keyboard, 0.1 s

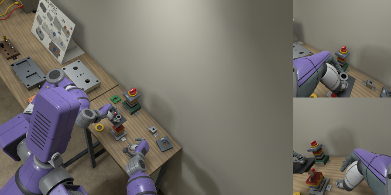R 44 1188 605, -44 69 57, 79 -1 61, 15, tips 15 26 124, 16 69 126, 6 43 74, -10 40 66. L -43 1136 718, 65 76 -1, -2 0 -100, 11, tips 16 -29 124, 16 -64 125, 7 -45 63, -10 -43 56. Base. Camera 1310, 7 80 60, 100 -9 0

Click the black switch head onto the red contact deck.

R> x1 L> f1 e1 x11
